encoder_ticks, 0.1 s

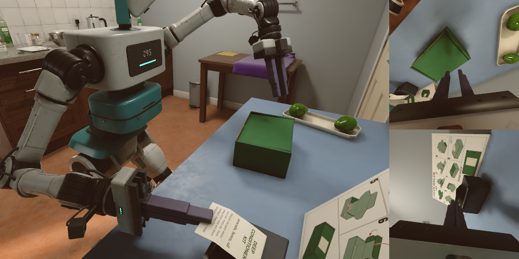R joints -19 32 28 118 -102 27 -126, 522 -409 107, 98 18 -4, -3 -1 -100, 0. L joints 128 24 -121 82 -60 59 15, 593 82 196, 35 -24 -91, 55 83 -1, 26. Torso joints 258. Base. Camera 611 -674 438, -34 81 -48, 92 39 1
1834,2412,2362,3391,885,2352,610,0,3504,2319,671,2982,1365,2718,2221,26,258,0,0,2048

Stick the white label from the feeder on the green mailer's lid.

1843,2460,2393,3400,928,2392,633,0,3504,2319,671,2982,1365,2718,2221,26,258,0,0,2048
